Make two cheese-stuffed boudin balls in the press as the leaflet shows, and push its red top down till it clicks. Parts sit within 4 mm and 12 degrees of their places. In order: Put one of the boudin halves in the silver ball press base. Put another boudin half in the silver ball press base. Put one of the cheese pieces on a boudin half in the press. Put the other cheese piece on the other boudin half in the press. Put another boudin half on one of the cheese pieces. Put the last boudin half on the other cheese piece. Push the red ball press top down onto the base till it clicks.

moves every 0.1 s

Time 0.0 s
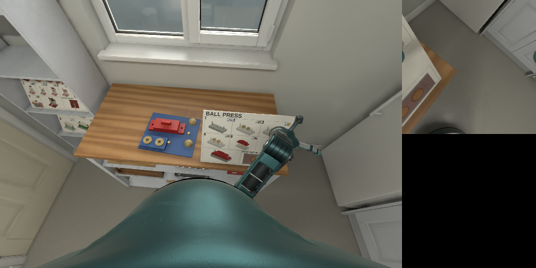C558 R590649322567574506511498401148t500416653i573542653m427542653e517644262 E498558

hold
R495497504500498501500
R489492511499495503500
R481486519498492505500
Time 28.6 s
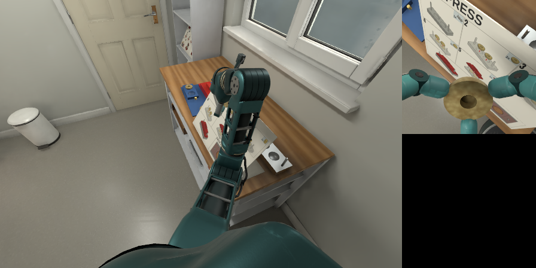C549 R522592367511586550555537425045t500469636i526515636m473515636e520611304 E455549

Ri498497499m502497499 B499499426
Ri498497499m502497499 B499499431
Ri498497499m502497499 B499499437
Ri498497499m502497499 B499499443
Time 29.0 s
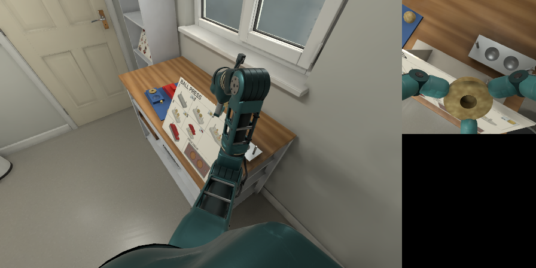C549 R522592367511586550555537425045t500469636i526515636m473515636e517611305 E455549

Ri498497499m502497499 B499499453
R499500500i498497499m502497499 B499499462
Ri498497499m502497499 B499499472
Ri498497499m502497499 B499498483
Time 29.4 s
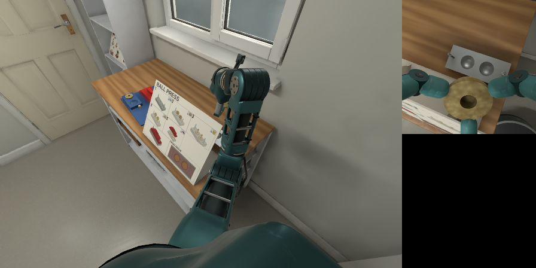C549 R522592367511586550555537425045t500469636i526515636m473515636e517611305 E455549

R498500500i498497499m502497499
Ri498497499m502497499
Ri498497499m502497499
Ri498497499m502497499
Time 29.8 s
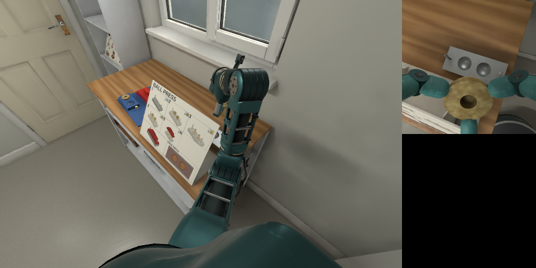C549 R522592367511586550555537425045t500469636i526515636m473515636e517612305 E455549

Ri498497499m502497499
Ri498497499m502497499
Ri498497499m502497499
Ri498497499m502497499
Ri498497499m502497499
Ri498497499m502497499
R501501501499500500500i498497499m502497499 B500500500
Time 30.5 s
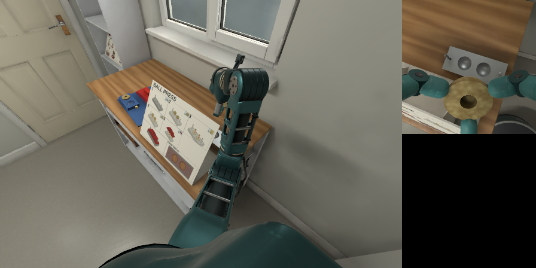C549 R522592367511586550555537425045t500469636i526515636m473515636e517612305 E455549

R506507506497499500500i498497499m502497499
R511515512493497500500i498497499m502497499
R516524518490495501500i498497499m502497499
R518532521487494501500i498497499m502497499
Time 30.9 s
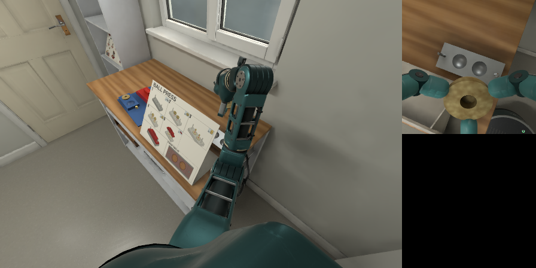C549 R526599372509590542558530424045t500469636i526515636m473515636e519610305 E455549

R516539519486493501500i498497499m502497499
R512543515486492501500i498497499m502497499
R507547510487493501500i498497499m502497499
R502547505487494501500i498497499m502497499
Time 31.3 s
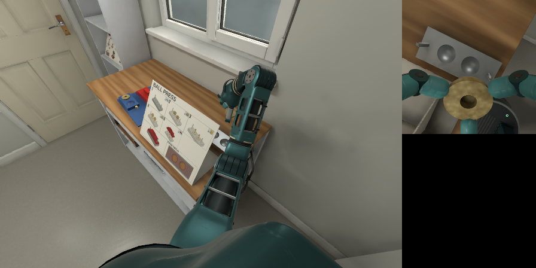C549 R531618378503598522565514426045t500469636i526515636m473515636e521607306 E455549

R499548503487494501500i498497499m502497499
R498548502489494501500i498497499m502497499
R498547501491496501500i498497499m502497499
R498542500493497501500i498497499m502497499
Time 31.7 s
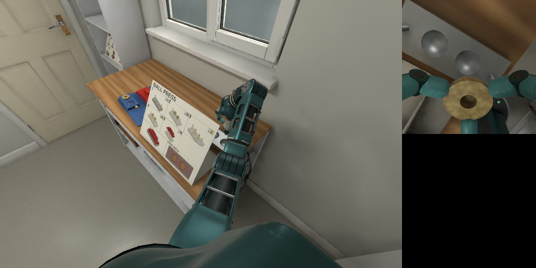C549 R531639378500600504571503430045t500469636i526515636m473515636e520606307 E455549

R499532500496498501500i498497499m502497499
R499521500i498497499m502497499
R500510500500500500500i498497499m502497499
Ri498497499m502497499
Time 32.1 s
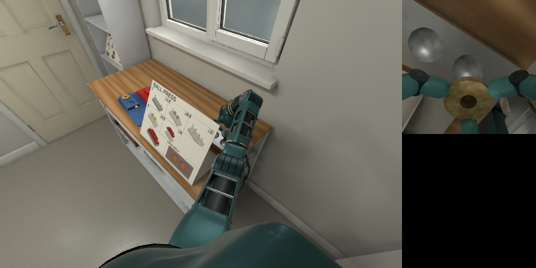C549 R530649378499600500572500431045t500469636i526515636m473515636e519607307 E455549

Ri498497499m502497499
Ri498497499m502497499
R500501499i498497499m502497499
R499508500i498497498m502497499
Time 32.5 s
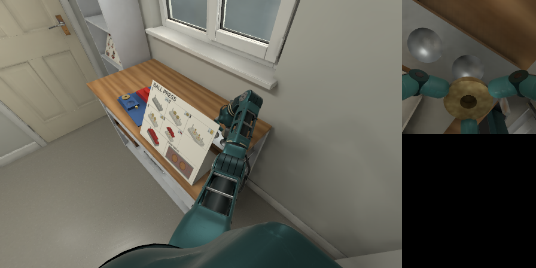C549 R531650378499600500572501431045t500469636i526515636m473515636e519607307 E455549

R499516500i498497498m502497499
R499523500i498497499m502497499
R500526501i498497499m502497499
R500523501i498497499m502497499
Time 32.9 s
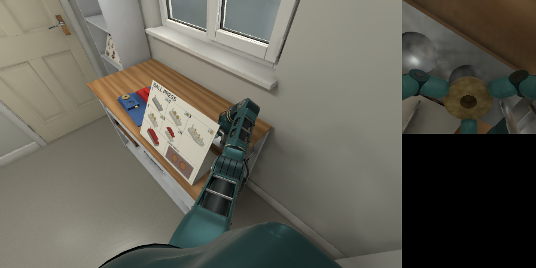C549 R530660379499600500572500431045t500469636i526515636m473515636e519609306 E455549

R500518500i498497499m502497499
R499514500i498497499m502497499
R499509500t500501500i499498499m501498499
R500503500i500499500m500499500
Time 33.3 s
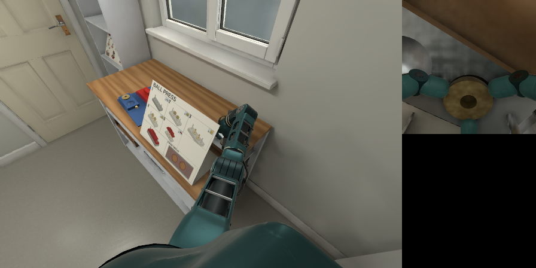C549 R530665379499600500572500431045t500469636i527515636m473515636e518610305 E455549

R500498500t500499501i501500500m499500500
Rm499501501
Rt500498503i502501502m498501502
Rt500497504i502501503m498501503
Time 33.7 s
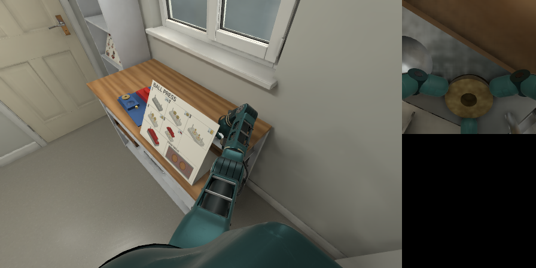C549 R530665379499600500572501431048t500468637i528516637m472516637e518610305 E455549

Rt500499502i503502504m498501503
Rt500499501m498501503
hold
R500497500t500500499m499500500
R500488500t500500499
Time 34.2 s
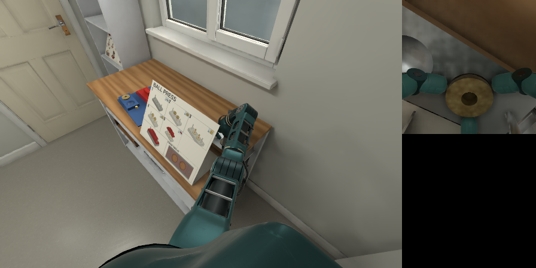C549 R530664379499600500572500431053t500466640i531518640m470517641e518610305 E455549

R500475501502499499500t500499500
R499461502505498499500t500499501
R497451503507497499500
R497447505508496499500
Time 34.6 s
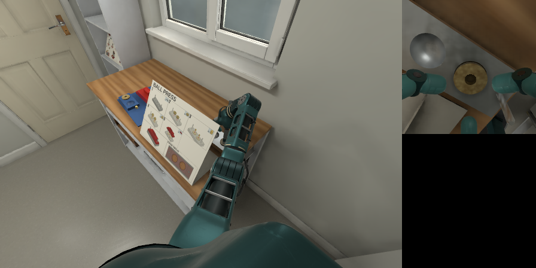C549 R530648380501600507574504433054t500465640i531518641m469518640e518610305 E455549

R495447506509495498500
R493447507510495498500
R490448506511495498500
R486449504511495498500
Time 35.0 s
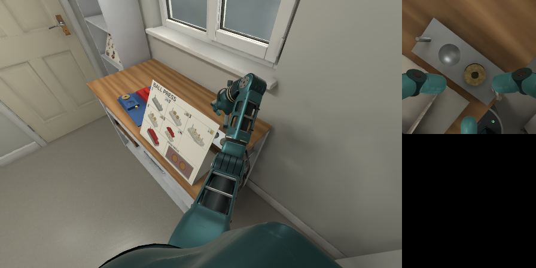C549 R527625383503597523579512440054t500465640i531518641m469518640e519606307 E455549

R481450503511494498500
R476453501511494498500
R471456498510495499500
R465461495509495499500
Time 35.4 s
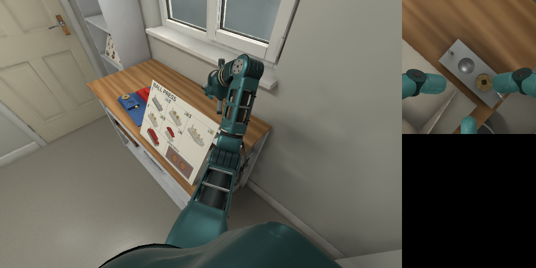C549 R517604384503592539584519449054t500465640i531518641m469518640e515603310 E455549

R459468492508495500500
R454478489506495501500
R451489487505495501500
R450501487504496502500
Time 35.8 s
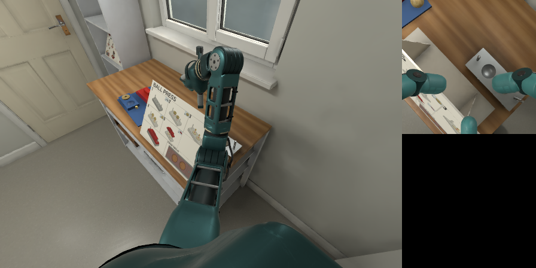C549 R497593380500587549588524458054t500465640i531518641m469518640e506605312 E455549

R450511487502497502500
R452519487501497503500
R455525487500497503500
R459530488500497503500
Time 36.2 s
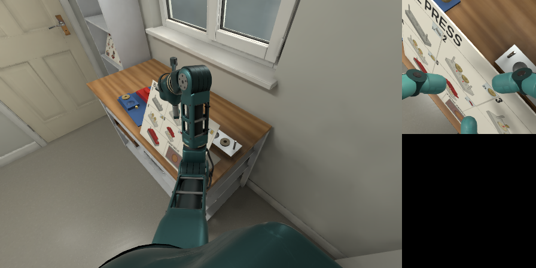C549 R478599375495586551588528462054t500465640i531518641m469518640e493615307 E455549

R464531490500497503500
R473525492499498503500
R482517494
R491508497
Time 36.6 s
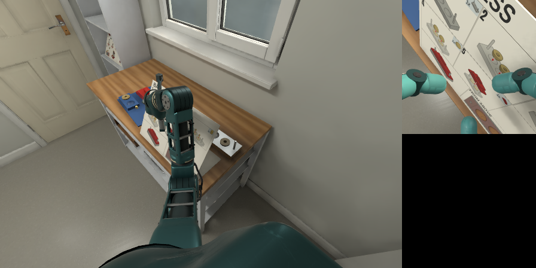C549 R463612370490586550589531465054t500465640i531518641m469518640e487623300 E455549

hold
hold
hold
B500500504
B500500513
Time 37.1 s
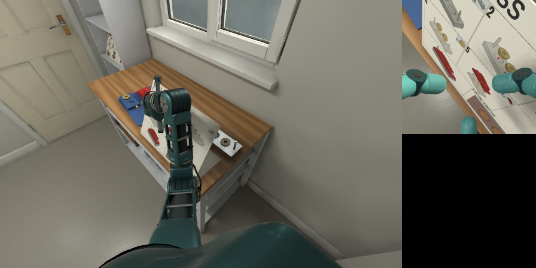C549 R462612370490586550588531465054t500465640i531518641m469518640e487624300 E455549

B500500525
R499500500 B500500538
B500500549
R498500499 B500500558
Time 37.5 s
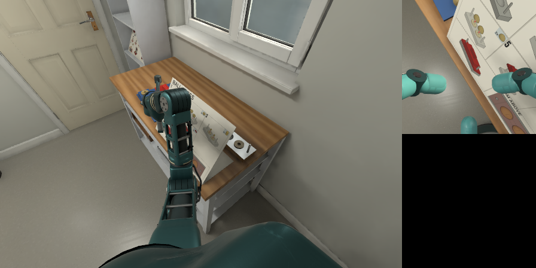C549 R462612370490586550588531465054t500465640i531518641m469518640e488624300 E455549

B500500565
R499500499500499500500 B500500571
B500500574
R500500500 B500500575
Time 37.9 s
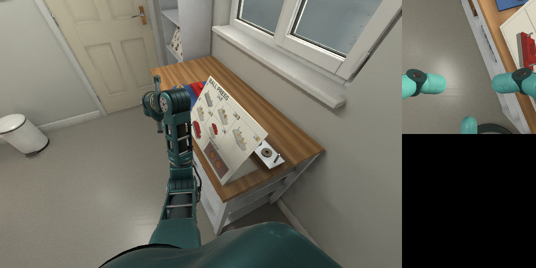C549 R462612370489586550589531466054t500465640i531518641m469518640e489624300 E455549

B500500574
B501500571
B501500566
B500500559
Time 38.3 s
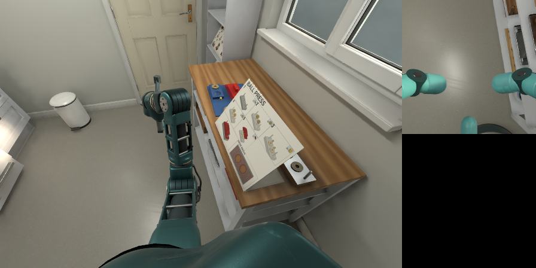C549 R462612370489586550589531466054t500465640i531518641m469518640e488624300 E455549

B500500550
B500500540
R501500500 B500500527
B500500515
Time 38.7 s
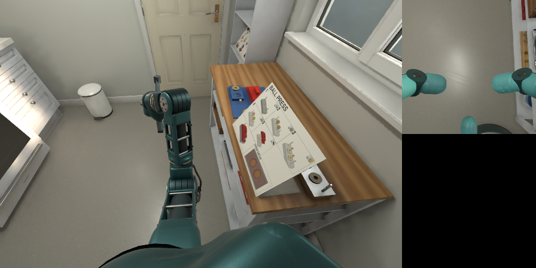C549 R462612370489586550589531466054t500465640i531518641m469518640e487624300 E455549

R502500501 B502500503
B507500493
B514500485
R499501501500501500500 B521499478
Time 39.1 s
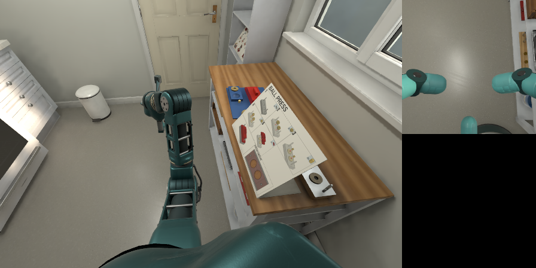C549 R462612370489586550589531466054t500465640i531518641m469518640e486624301 E455549

R499502502 B529499471
B536499466
B543498459
R500500501 B549498451
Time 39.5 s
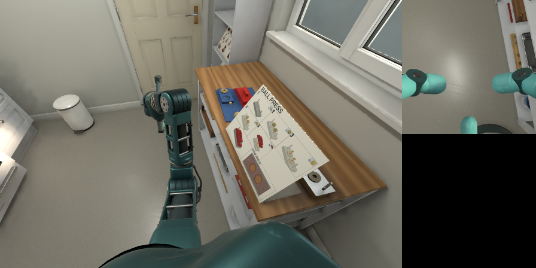C549 R462612370490586550588531465054t500465640i531518641m469518640e487624298 E455549

B554497447
B559497442
B563496438
R500501501 B566496434
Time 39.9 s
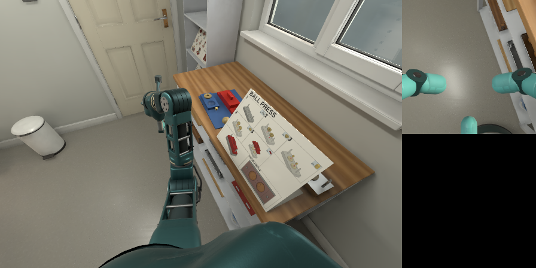C549 R463612370490586550588531465054t500465640i531518641m469518640e487624297 E455549

R501501501 B568496432
B569495431
B570495429
R501500501 B570495431
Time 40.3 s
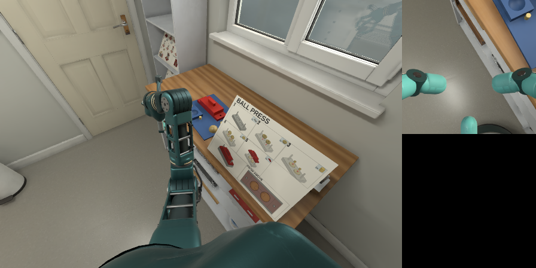C549 R463612370490586550588531465054t500465640i531518641m469518640e488624297 E455549

B569495432
B567496434
B564496437
B560496439
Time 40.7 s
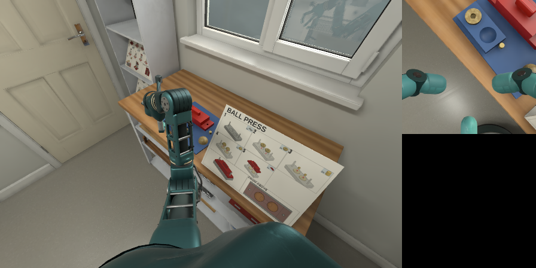C549 R463612370490586550588531465054t500465640i531518641m469518640e488624297 E455549

B556496444
B551497451
B545497457
R500499499 B539498462
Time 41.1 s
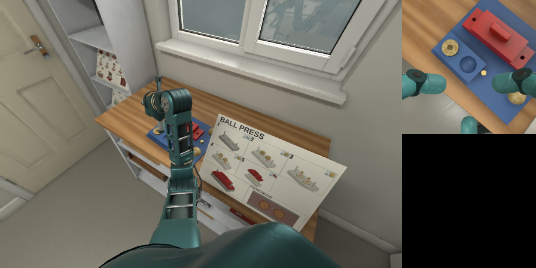C549 R463612370490586550588531465054t500465640i531518641m469518640e487624299 E455549

B532498470
R500499498 B525499477
B517499486
R500499498 B510499493
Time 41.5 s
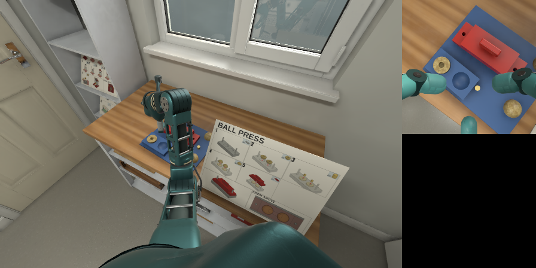C549 R463612370490586550588531465054t500465640i531518641m469518640e487624299 E455549

hold
hold
hold
hold
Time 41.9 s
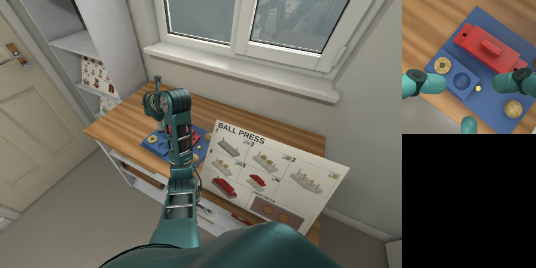C549 R462612370490586550588531465054t500465640i531518641m469518640e486624300 E455549

hold
hold
hold
hold
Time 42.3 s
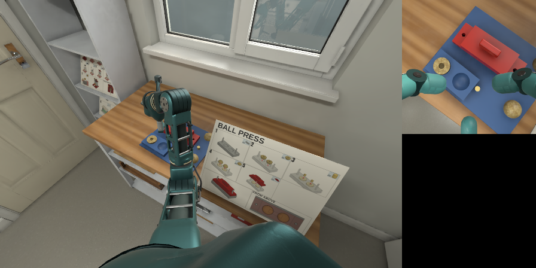C549 R462612370490586550588531465054t500465640i531518641m469518640e487624300 E455549

hold
hold
R495506503497502500500 B500500500
R489513506494505501500
R482521509492507501500
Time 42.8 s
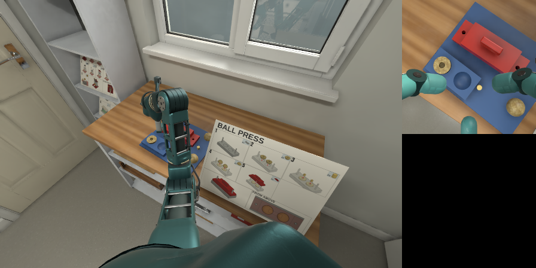C549 R460615371491588546587530461054t500465640i531518641m469518640e484624300 E455549

R478527512489509501500
R476531513488510501500
R476532513488510501500
R477533513488510500500
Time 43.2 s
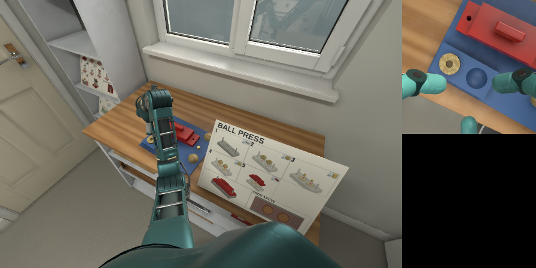C549 R450628376495595530580522444054t500465640i531518641m469518640e478621301 E455549

R478535513488510500500
R479537513487510500500
R481539512487510500500
R484540510489509500500
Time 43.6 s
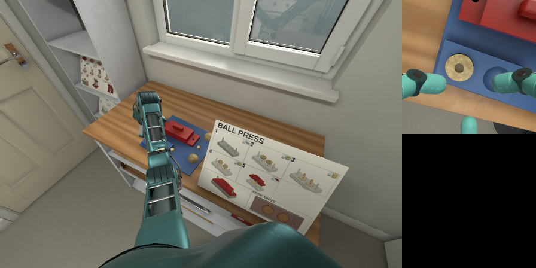C549 R441645381499599510570508429054t500465640i531518641m469518640e471615304 E455549

R488540508491507499500
R494532505494505500500
R498522502497503500500
R500511500
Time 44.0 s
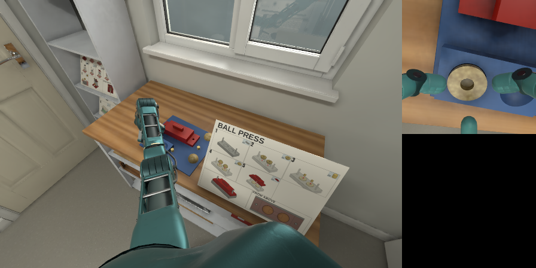C549 R438659383500600499564499423054t500465640i531518641m469518640e469609307 E455549

hold
hold
hold
R499506501
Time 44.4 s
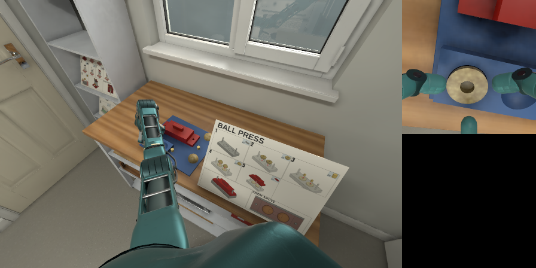C549 R438660383500600500564500423054t500465640i531518641m469518640e469610307 E455549

R499513501
R499514501
R500513500
R500508500
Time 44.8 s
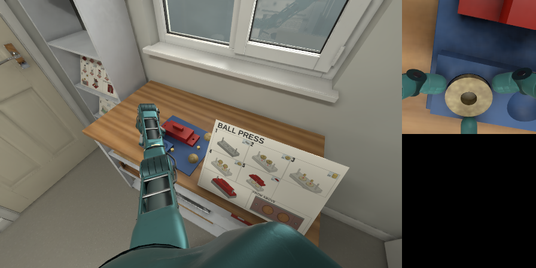C549 R438665383500600499564500423054t500465640i531518641m469518640e469610307 E455549

hold
Rt500499501m500500501
hold
Rt500505497i496497497m505497497
hold
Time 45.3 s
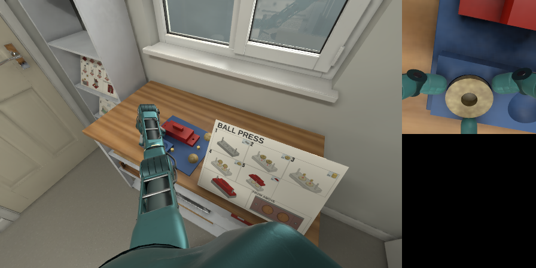C549 R437665384500600500564500423052t500466640i530517640m470517640e469610307 E455549

hold
Rt500499500i501500500m499501500
Rt500499502i498499500m502499500
hold
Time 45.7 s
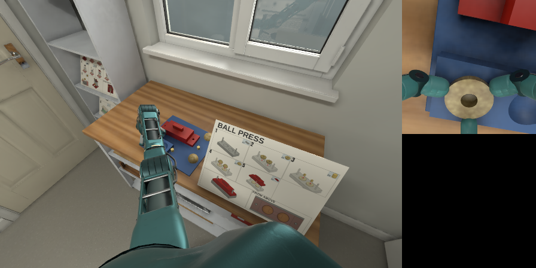C549 R438666384500600500564500423047t500468638i528516638m473516638e469610307 E455549

Rt500501500i497498498m503498498
hold
Rm502499498
Ri498499499
hold
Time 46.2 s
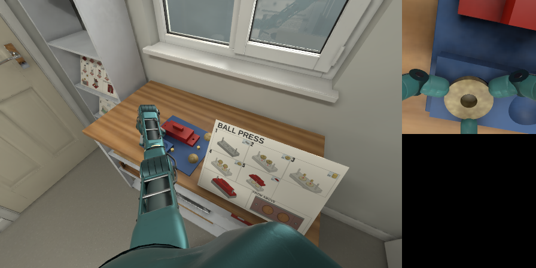C549 R438666384500600500564500423045t500469637i527515637m473515637e469610307 E455549

R500498499
R500493500
R500485500
R502478500501500500500
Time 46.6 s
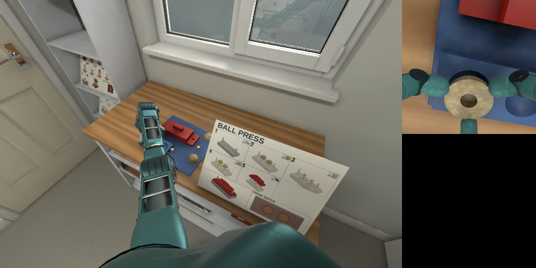C549 R438662383500600500564500423045t500469638i527515637m473515637e469610307 E455549

R507472498503501501500
R514465495506502501500
R522461492509502501500
R529462489511503502500
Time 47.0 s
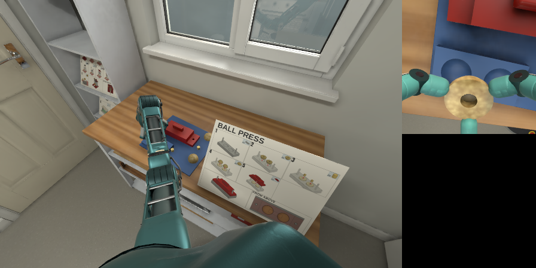C549 R445646381498599512562510422045t500469638i527515637m473515637e472616303 E455549

R534464488512504502500
R536465487512504502500t500501499
R537466488512504501500
R537467488511504501500
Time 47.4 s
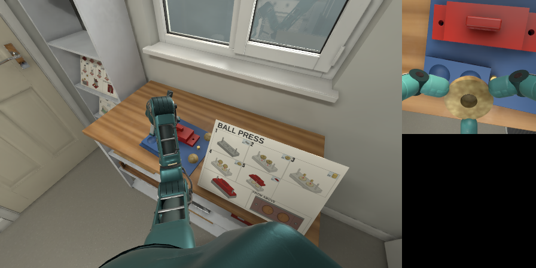C549 R461631376497595531556527422045t500469637i527515637m473515637e480625297 E455549

R536467489510504501500
R536466490510505501500
R537467489508505500500
R538468489506505500500
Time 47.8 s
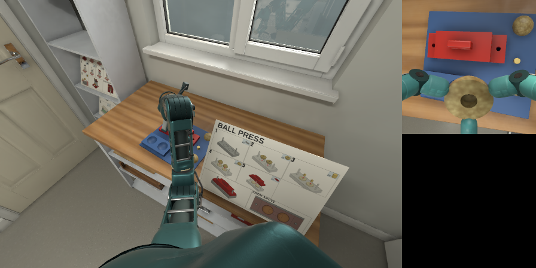C549 R477616371498590544551539423045t500469637i527515637m473515637e487627296 E455549

R539469489505505500500
R540471489504504499500
R541472489503504498500
R541473488503505498500
